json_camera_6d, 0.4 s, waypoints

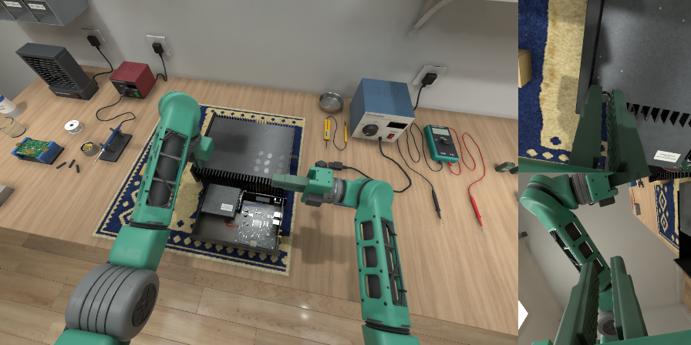R 28 17 523, -98 -17 10, 0 50 87, 14. L -194 -22 689, -5 49 87, 96 25 -8, 8. Base. Head 10 60. Camera 678, 0 -50 -87
{"right": {"position": [0.028, 0.017, 0.523], "rotation": [0.193, -0.850, 0.490, 0.003, 0.500, 0.866], "gripper": 0.014}, "left": {"position": [-0.194, -0.022, 0.689], "rotation": [0.260, -0.835, 0.486, 0.964, 0.251, -0.084], "gripper": 0.008}, "base": [0.000, 0.000, 0.000], "head": [0.176, 1.048]}

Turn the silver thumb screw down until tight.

{"right": {"position": [0.027, 0.017, 0.523], "rotation": [0.193, -0.850, 0.490, 0.002, 0.499, 0.866], "gripper": 0.014}, "left": {"position": [-0.195, -0.022, 0.689], "rotation": [0.308, -0.822, 0.479, 0.950, 0.293, -0.107], "gripper": 0.018}, "base": [0.000, 0.000, 0.000], "head": [0.177, 1.048]}
